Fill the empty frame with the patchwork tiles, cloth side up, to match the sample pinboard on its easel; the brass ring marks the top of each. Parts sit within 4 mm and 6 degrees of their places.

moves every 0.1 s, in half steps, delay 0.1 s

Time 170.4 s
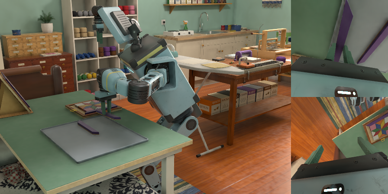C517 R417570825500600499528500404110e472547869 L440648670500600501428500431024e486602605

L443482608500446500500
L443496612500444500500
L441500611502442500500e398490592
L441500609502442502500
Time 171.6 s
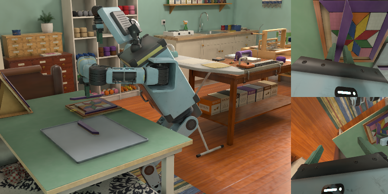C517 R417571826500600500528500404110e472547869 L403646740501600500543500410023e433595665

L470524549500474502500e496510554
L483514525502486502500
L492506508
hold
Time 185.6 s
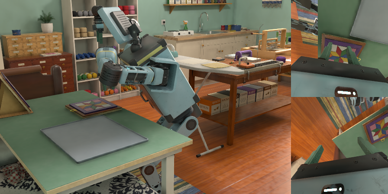C517 R417571825500600499528499404110e472547869 L443625703500600500419500442045e453585628

hold
hold
hold
hold
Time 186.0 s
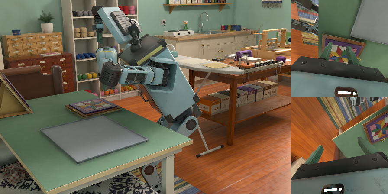C517 R417571826500600499528499404110e472547869 L443625703500600500419500442045e453585628

hold
hold
hold
hold
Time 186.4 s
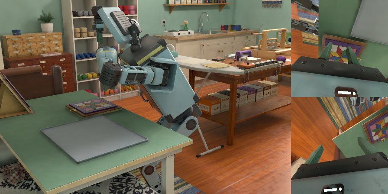C517 R417571826500600499528500404110e472547869 L443625703501600500419501442045e453585628

done
